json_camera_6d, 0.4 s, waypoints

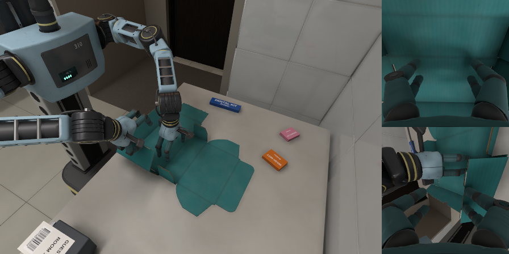R -162 19 698, 34 8 94, -40 91 7, 64, tips 19 -40 123, 19 40 124, -19 41 124, -19 -40 123. L -74 76 827, -4 69 72, -51 60 -61, 91, tips 19 54 131, 19 -53 132, -19 -54 132, -19 54 132. Base. Camera 684, 4 -69 -72
{"right": {"position": [-0.162, 0.019, 0.698], "rotation": [0.851, 0.399, -0.341, -0.402, 0.913, 0.068], "gripper": 0.064, "thumb": [0.019, -0.040, 0.123], "index": [0.019, 0.040, 0.124], "middle": [-0.019, 0.041, 0.124], "ring": [-0.019, -0.040, 0.123]}, "left": {"position": [-0.074, 0.076, 0.827], "rotation": [0.857, 0.392, -0.334, -0.514, 0.605, -0.608], "gripper": 0.091, "thumb": [0.019, 0.054, 0.131], "index": [0.019, -0.053, 0.132], "middle": [-0.019, -0.054, 0.132], "ring": [-0.019, 0.054, 0.132]}, "base": [0.000, 0.000, 0.000]}

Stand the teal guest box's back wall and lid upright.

{"right": {"position": [-0.164, 0.002, 0.706], "rotation": [0.851, 0.402, -0.337, -0.481, 0.856, -0.192], "gripper": 0.048, "thumb": [0.019, -0.031, 0.114], "index": [0.019, 0.031, 0.115], "middle": [-0.019, 0.032, 0.115], "ring": [-0.019, -0.031, 0.115]}, "left": {"position": [-0.069, 0.045, 0.802], "rotation": [0.857, 0.393, -0.333, -0.514, 0.605, -0.609], "gripper": 0.059, "thumb": [0.019, 0.033, 0.116], "index": [0.019, -0.035, 0.118], "middle": [-0.019, -0.037, 0.120], "ring": [-0.019, 0.037, 0.120]}, "base": [0.000, 0.000, 0.000]}
